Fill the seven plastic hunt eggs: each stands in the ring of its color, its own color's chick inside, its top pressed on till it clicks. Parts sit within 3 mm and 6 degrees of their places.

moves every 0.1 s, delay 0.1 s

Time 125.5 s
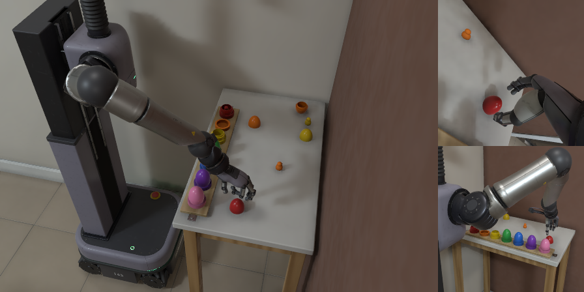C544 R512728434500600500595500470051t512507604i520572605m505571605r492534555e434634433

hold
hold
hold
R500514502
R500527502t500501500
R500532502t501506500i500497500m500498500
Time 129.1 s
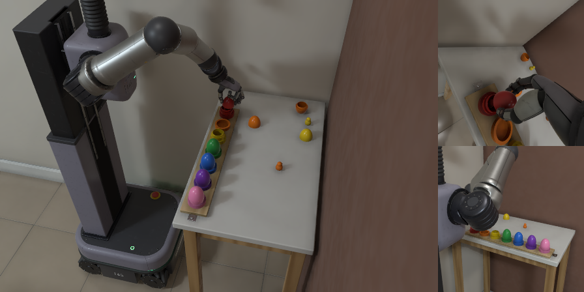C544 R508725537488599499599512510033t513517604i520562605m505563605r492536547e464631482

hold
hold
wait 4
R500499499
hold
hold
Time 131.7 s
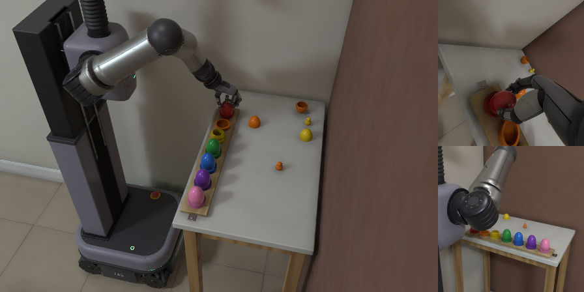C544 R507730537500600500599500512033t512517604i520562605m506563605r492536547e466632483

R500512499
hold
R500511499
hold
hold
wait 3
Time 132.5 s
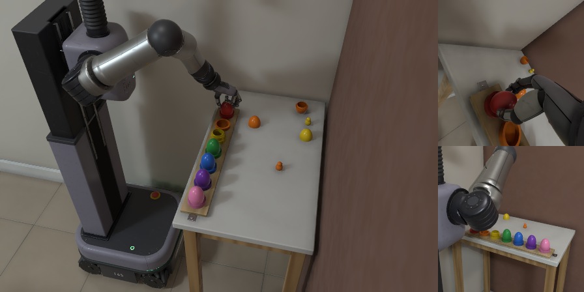C544 R507730537501600500599499512034t512516604i520562605m506563605r492536547e466633483

R500505499t502518496i499492499m499491498
R500500499t500503500i500499500m500498500
R500498499t500499500i500501500m500501500
R500496500t500498500i500502500m501502500
R499486500t500497500i500504500m500503500
R499473500t500493500i500506500m500506500r500499501
R500463500t500491500i500509500m500508500r500499504
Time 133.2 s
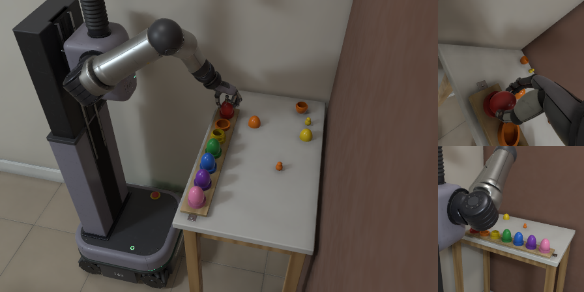C544 R507729537500600500599500512039t512513604i520564605m506565605r492536547e465632483

R499460501t501494500i500506500m500506500r500498505
R499470501r500498506
Rt501500500m499501500r500499504
R500493500500500500500r500500503
hold
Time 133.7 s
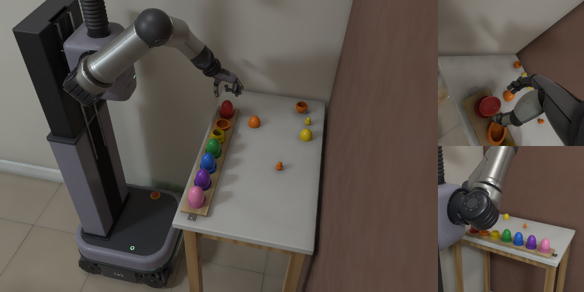C544 R506717537500600500599500512054t513505604i520572605m506572605r492534554e459624481

Rr500500501
hold
B501500500
B509504500
B522509500
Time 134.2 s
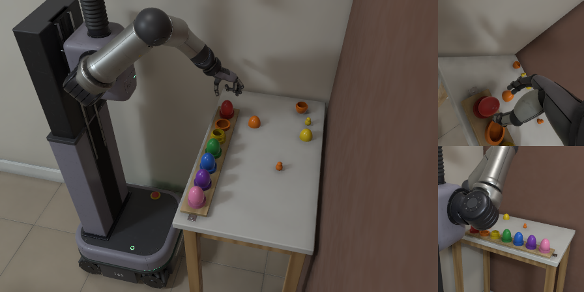C544 R507716537500600500599500512054t513506604i520572605m505573605r492534555e459624481

B535514500
B538515500
B531512500
B516506500
hold
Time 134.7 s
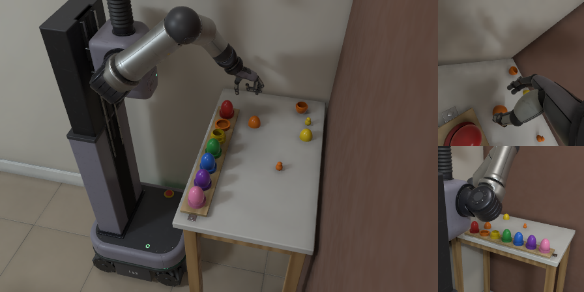C544 R525717539499600500599501512054t513506604i520572605m505573605r492534555e475624483

hold
hold
hold
hold
hold
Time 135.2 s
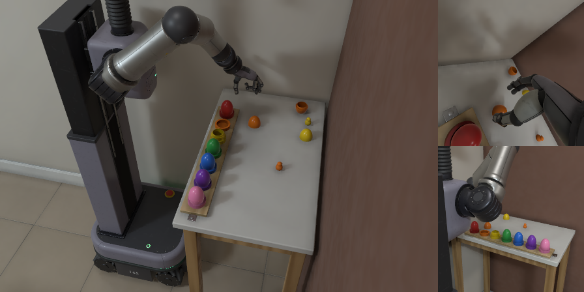C544 R524716539500600500599500512054t513506604i520572605m505573605r492534555e476624483

hold
R513501502500498500500t500501500
R529503504500497500500
R549505505500496500500
R562506507500495500500
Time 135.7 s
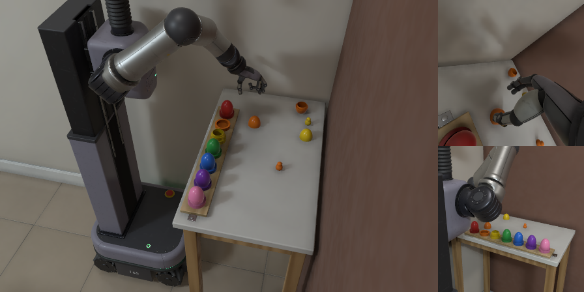C544 R528717540500600500599500514053t513506604i520572605m505573605r492534555e477625484

R570507508500495500500e526538508
R573508508500494499500e528545509
R574509509500494499500e527553510
R573510508500494499500e526560516
R566514508501495499500
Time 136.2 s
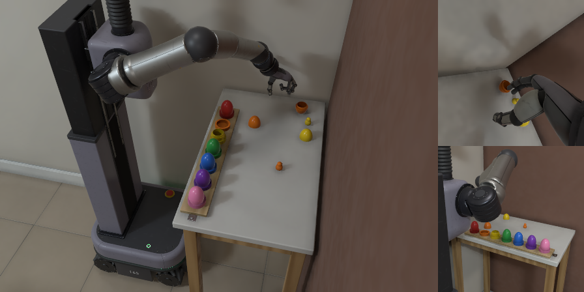C544 R556720543499600499598501521053t513506604i520572605m505573605r492534555e487640487

R556519506501495499500
R539523503501495499500
R524524502500495499500
R511518501
hold
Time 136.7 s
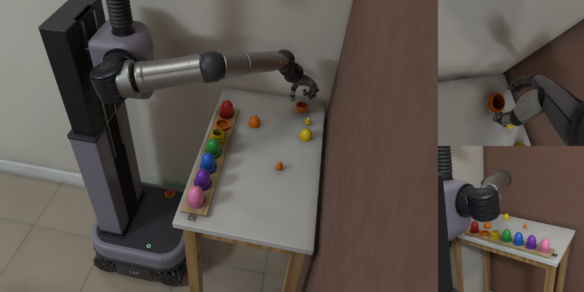C544 R574728544499600500596501528053t513506604i520572605m505573605r492534555e493662495

hold
R500500500
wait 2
R500509501
R500518500
R499521500
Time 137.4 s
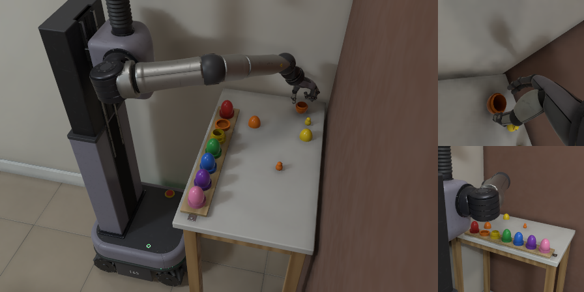C544 R575730544500600500596500528053t513506604i520572605m505573605r492534555e493665496

R499518500t500505500i500495500m500496500
R499511500t500513500i500488500m500488500
Ri500488500
R500502500t500511500i500490500m500489500
R499499500t500502500i499500500m500501500
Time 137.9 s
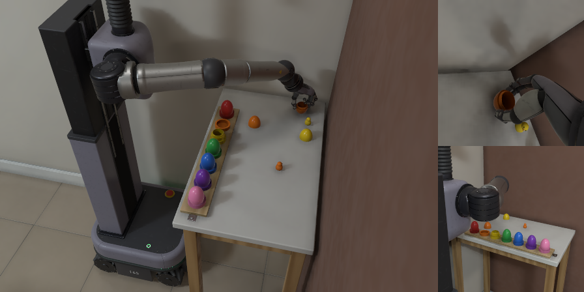C544 R575736544500600500596500529039t513513605i520564605m505565605r492534555e493670497

R498488500t501507499i499499499m500501499r500500498
R495474499t501512498i499498499m500499499
R483462494500498500500t501510498i499496499m500497499r500500497e497459473
R466459489500496500500t501511498i499492499m500493499e494445462
R450467484500495500500r500500498e487438455
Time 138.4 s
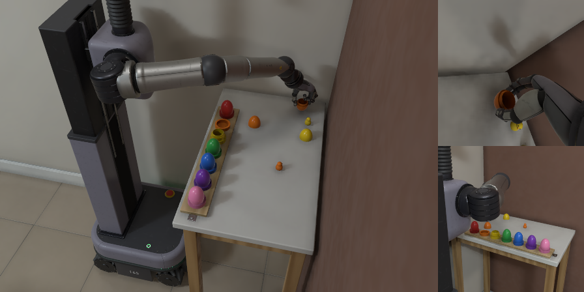C544 R574731544500600500596500529037t513515604i520565605m505566605r492534553e493664495

R438479480500494500500r500500498e481438457
R431490478500494500500r500500498e477444462
R428497477500494501500
R427499476500494501500t500511498r500500498
R427500476500494501500e474469464
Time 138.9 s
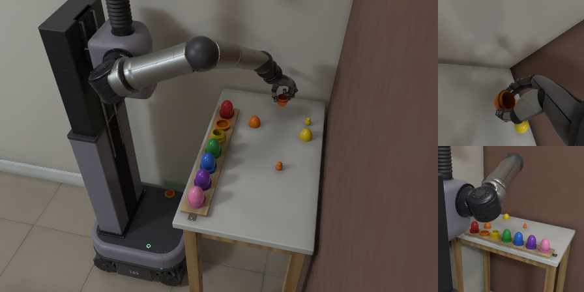C544 R552722537501600500593499536036t513515604i520564605m505564605r492534550e487641479

R427500477500494501500
R427500477500494501500r500501498
R428500477500494501500
R429501478500493501500
R435505480500493501500
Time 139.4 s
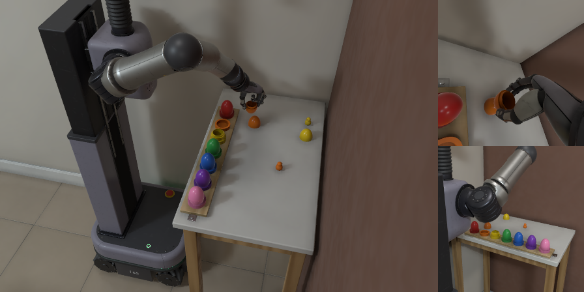C544 R524722527501600500590499543036t512515604i520564605m505564605r492535548e477632464

R444509483500493501500r500501499
R459515488500494501500
R473518493500495501500
R486515497500496501500
R494509499
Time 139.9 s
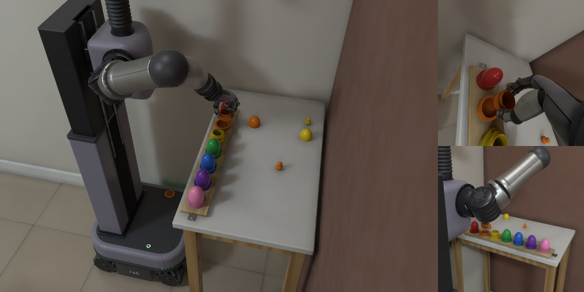C544 R504726521500600500586499551036t512515604i520564605m505564605r492536547e471635451

hold
hold
hold
hold
R500505501
R499510502
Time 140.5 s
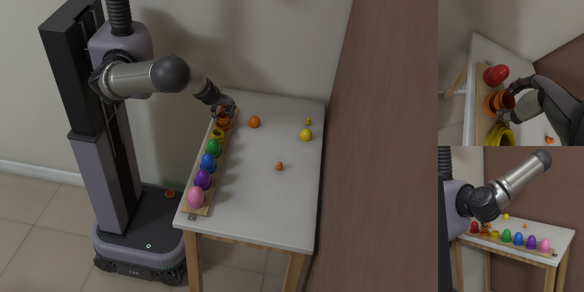C544 R502729520500600500585500553036t512515604i520564605m505564605r492536547e472637450

R499513502
R499512502t501508499i500495500m500496499
R500508501t500503500i500498500m500499500
Rt500499500i500501500m500501500
Rt500498500i500502500m500502500
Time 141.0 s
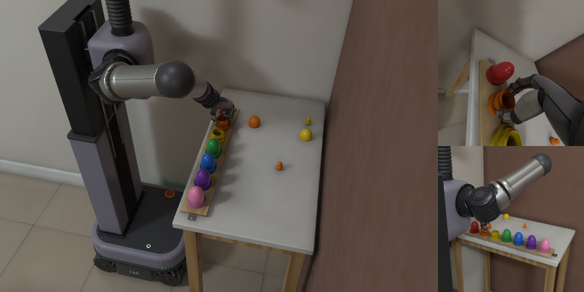C544 R502733521500600500585500553037t512514604i520564606m505564605r492536547e474641450

Rt500497500i500504500m500503500
Rt500497500i500504500m500504500
Rm500503500
Rm500501500r500499504
hold
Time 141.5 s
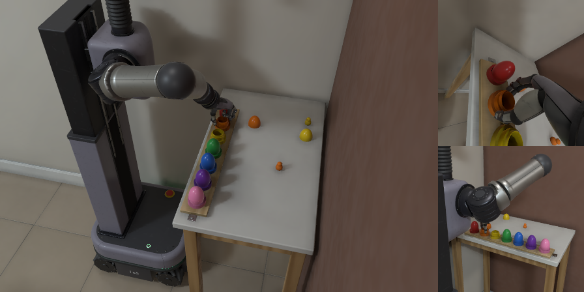C544 R502733521500600500585500553045t512510604i520568605m505569605r492536547e474642450

R500498501t500497500i500503500m500502500r500500505
R500488501r500499505
R504477501500501500500
R521477503500505500500r500499503
R541485504500509500500m500501500e504483520
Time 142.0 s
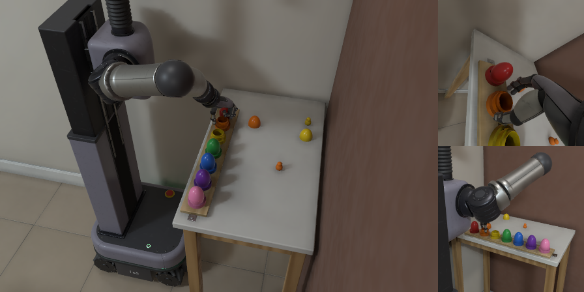C544 R503730521500600500585500552051t512508604i520571605m505571605r492534554e473639450

R558493506500513500500r500500501
R567497507500515500500t501505500i500496500m500496500
R569499507500516500500t501512500i500488500m500488500
R569499508500516499500t500512500m500488500
R569499507500516499500t500508500
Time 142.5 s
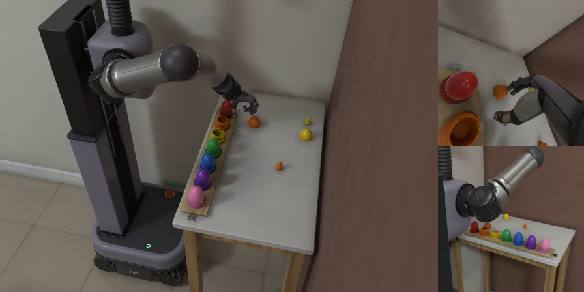C544 R523727522499600500592501538043t513512605i520567606m505567605r492534555e477635460

R569499507500516499500t500504499i499498499m500498499
R570499507500516499500t500501500i500496500m500497500
R569499507500516499500i500498500m500499500
R570499507500516499500t500504500i500497500m500497500r500500499
R568499507500516499500t500501500i500499500m500499500r500500501
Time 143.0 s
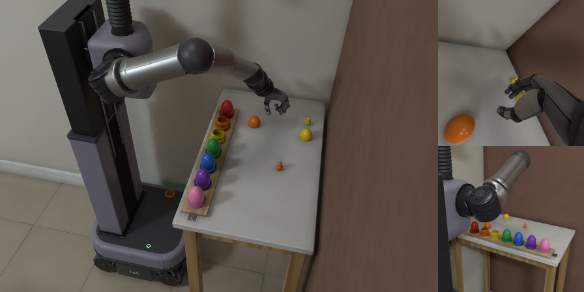C544 R550727525499600500598501517026t513520604i520558605m505558605r492534555e485640474

R563499506500516499500t500505499i500497499m500497499r500500499
R555501506500516499500t500499500i500501500m500501500r500500501
R542505504500516499500t500504500i500498500m500499500r500500499
R529509503500515499500t501507499i499497500m500497500r500500498
R516508502499511499500t501510498i499495499m500495499
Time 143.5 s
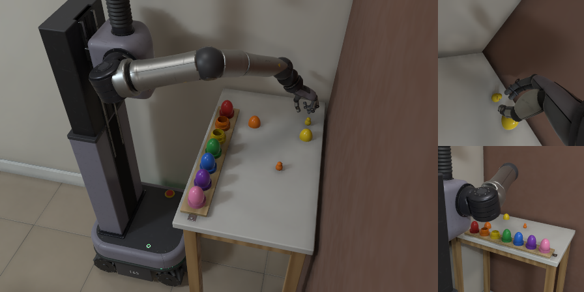C544 R574727527500600500600500496021t513523604i520557605m505557605r492534555e492656488

Rt500497500i500501500m500501500r500500501
Rt499494501
R500500500500501500500
hold
R499500500
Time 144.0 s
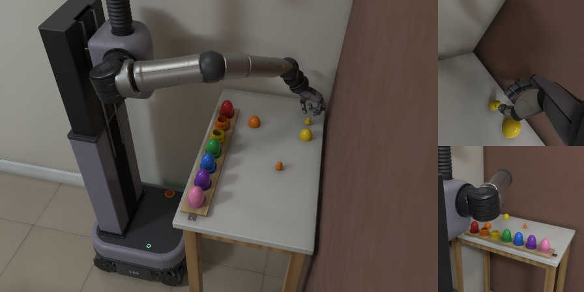C544 R579729527500600500599500486020t513523604i520556605m505556605r492534555e493662494

R499501500
R499510500
R499519500e501515500
R499522500
R499519500t500504500i500497500m500497500
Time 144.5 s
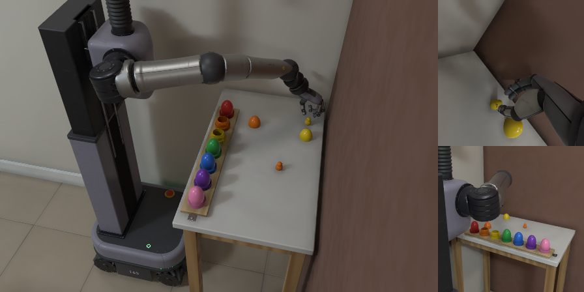C544 R579732527500600500599500486021t513522604i520556605m505557605r492534555e493663494

R499512500t500505500i500496500m500496500
Rt500505500i500496500m500496500
R499503500t500504500i500496500m500496500
R499499500t500504500i500496500m500496500
R498486500t500504500i500496500m500496500
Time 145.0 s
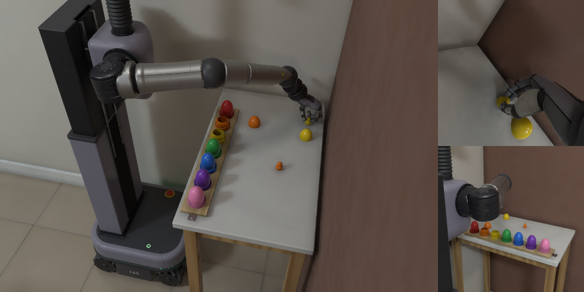C544 R579737527500600500599500486012t513527604i520552605m505552605r492534555e494667494

R494473499500501500500t500501500i500499500m500500499
R479463495500504499500t501506498i499498499m500499499r500500499
R461462489499507499500t501510496i499497498m500497498r500500497
R444471484499510499500t501512496i499496498m500495498e482432473
R432483480499512500500i499494498m500494498e478438476
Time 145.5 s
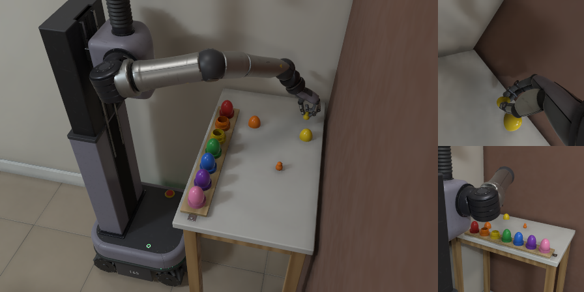C544 R574728526501600500599499483009t513529604i520551605m505552605r492534554e492656490

R427493479499512500500t501509497r500500498e476446480
R425497478499512500500r500500498e475453485
R425499478499512500500r500500498e475459488
R425500478499513500500e475464489
R425500478499513500500t500510497r500500498e476469491
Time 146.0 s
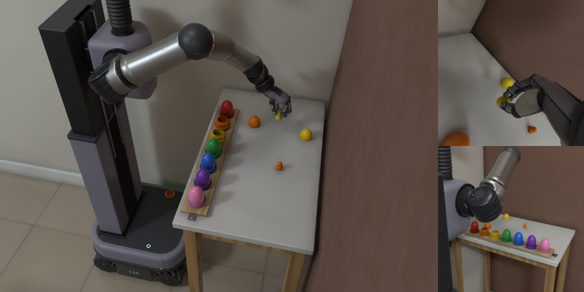C544 R547724518502600499595498468008t513530604i520550605m505551605r492534551e483634483

R425500479499513500500e477473492
R425500479499512500500e479476492
R427500480499512500500i499495499r500501498
R432500481499512500500
R439500483499512500500
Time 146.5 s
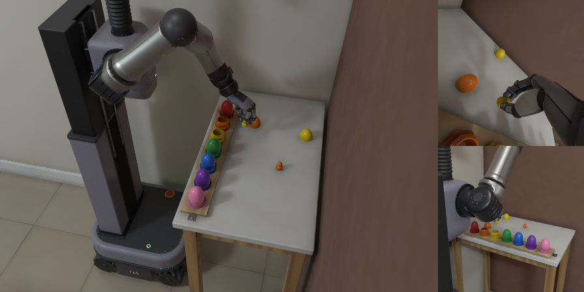C544 R518724510502600498588497453008t513529604i520550605m505551605r492534548e474623479

R451499486499512500500
R463499490499512500500t501510497r499501499
R477500494499509500500
R488500497
hold
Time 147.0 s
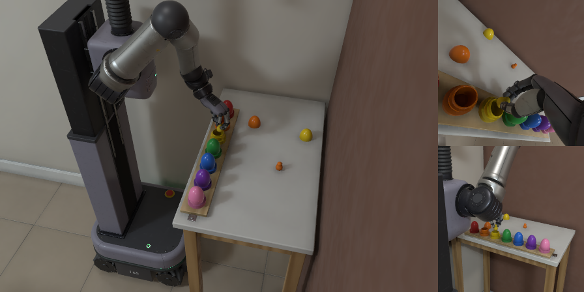C544 R500724504503600496580496440008t513529604i520550605m505551605r491536547e470619480

hold
hold
hold
R499507502
R499513502
R499516502500500499500
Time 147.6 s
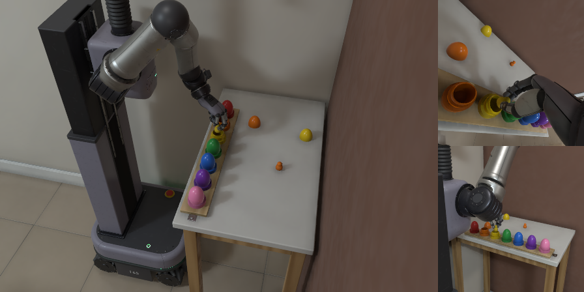C544 R498724504502600496578496438008t513529604i520550605m505551605r491536546e471619480

R500513501t501507498i500496499m500496499
R500508501t500502499i500499499m500499499
Rt500499500i500501500m500501500
Rt500498500i499502500m500502500
Rt500498500i499503500m500503500
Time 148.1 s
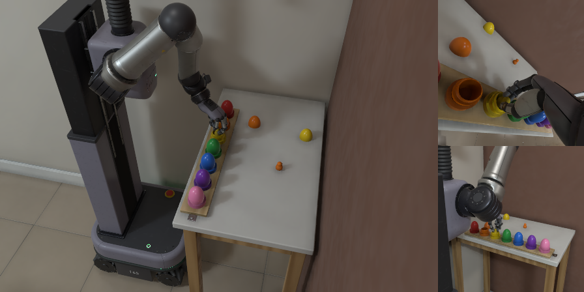C544 R498729504503600496578495438010t513528604i520550605m506552605r491536546e474622483

Ri500502500m500502500
hold
Rt500499500i500501500m500499500r500499504
Rt500499500i500501500m500499500r501498505
Rr501498506
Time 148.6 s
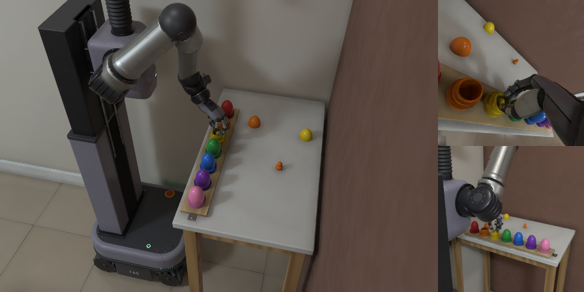C544 R498729504503600496578495438015t512526604i520553605m506554605r491536547e474622483

Rr500499505
Rt500499500r500500504
hold
R500498500
R504489498
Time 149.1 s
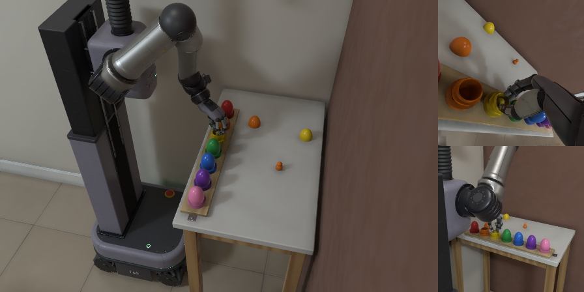C544 R498729504503600496578495438016t512525604i520554605m506553605r492534555e474622483

R510480494t500497500i500503500m500503500
R526479484500497501500e483489472
R541485474501495501500m500503500
R554493466501493501500
R560498462501493501500
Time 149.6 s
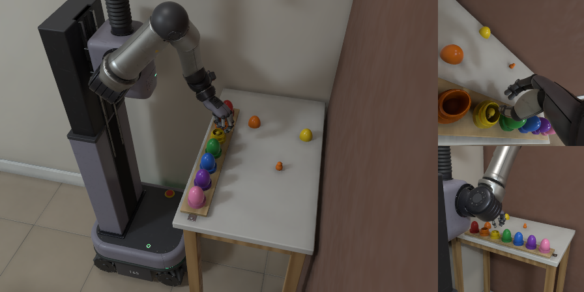C544 R504724500503600496580496440021t512522604i520557605m506556605r492534555e470619477

R562499461501492501500
R562499460501492500500
R561499460501492500500
R560500461501492500500
R555504464501492500500
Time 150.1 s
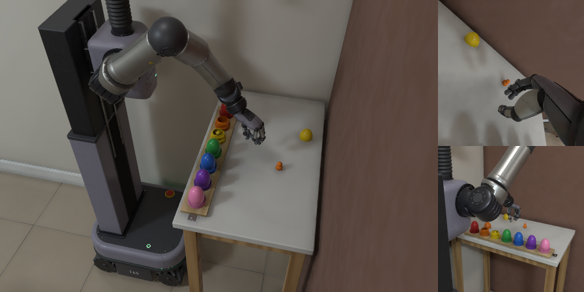C544 R528723485501600498586498448022t512522604i520557605m506557605r492534555e470623466

R548509469501492500500
R535514478501492500500
R523517486500492501500
R511514494500494500500
R505508498
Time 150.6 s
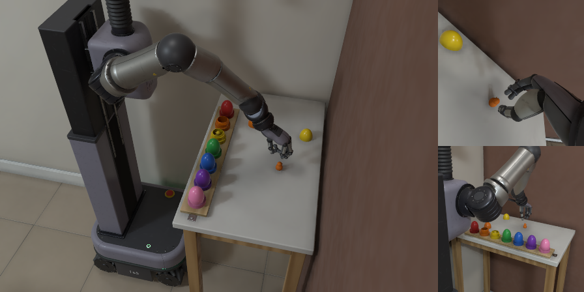C544 R546727474500600500591500458022t512522604i520557605m506557605r492534555e475631462

hold
hold
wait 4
R499499502
hold
hold
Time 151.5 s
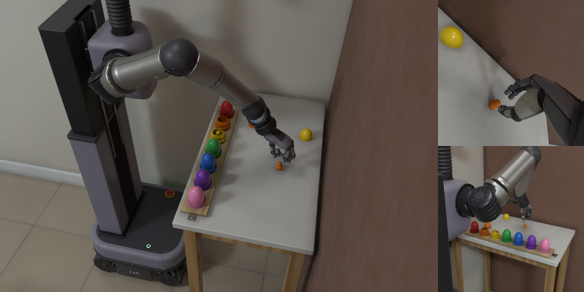C544 R547730473500600500592500461022t512522604i520557605m506557605r492534555e476633461

hold
R500509501e504508497
R499519501
R499523501
R499520501t500504500i500496500m500496500
R500512501i500495500m500495500
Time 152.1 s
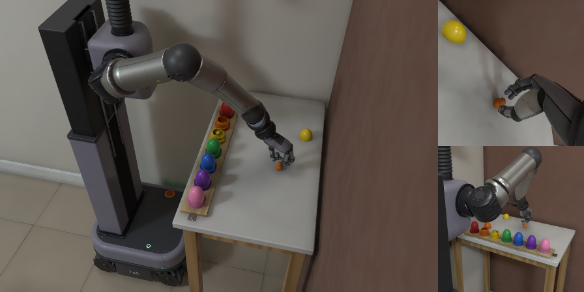C544 R547735473500600500592500461022t512522604i520557605m506557605r492534555e478636460

R500506501t500504500i500495500
Rt500504500i500494500m500495500
R499499501i500495500m500495500
R499487501t500502500i500494500m500499500
R496474504t500501500i500498500m500499500
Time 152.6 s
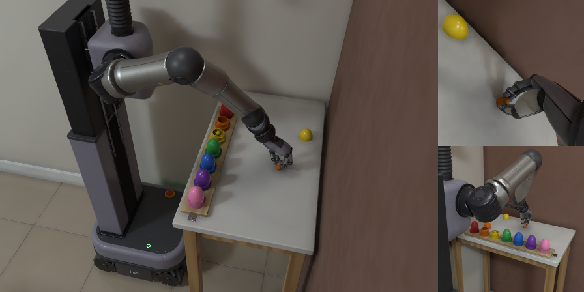C544 R547737473500600500592500461011t512526605i520549606m506550606r492534555e479638460

R487464514500499500500t501506499i500498499m500498499
R476462527499497500500t501510497i499497498m499495498r500500498
R465471539499496500500t501509497
R457483547499495499500r500500498
R453492550499495499500t501508497i499495498r500500498
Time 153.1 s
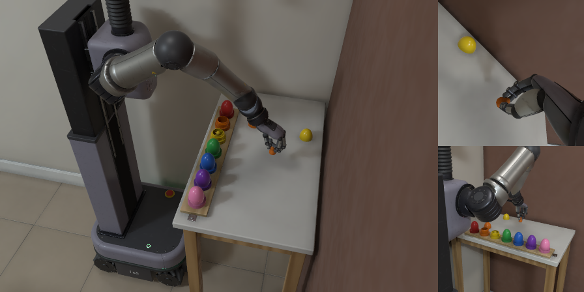C544 R540725481501600499593499463009t513528604i520549605m505550605r492534553e473629462

R452497551499495499500t501509497m500495497r500500498
R451499552499496500500t501510497m500494497r500500498
R451500552499496500500r500500498
R451500552499495500500t501508498i499496499m500496499r500500498
R451500550500495499500r500500498
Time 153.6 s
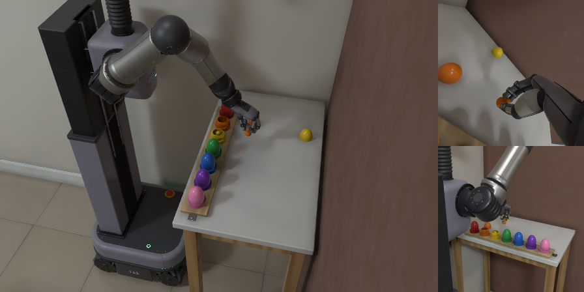C544 R521724501502600498595497469008t513528604i520548605m505550605r492534551e471623469

R454500546500495499500r500501498
R459500541500495499500t500509497r500501498
R467500533499495500500
R475500525499496500500i499495498m500495497r500501499
R484500516r500501499
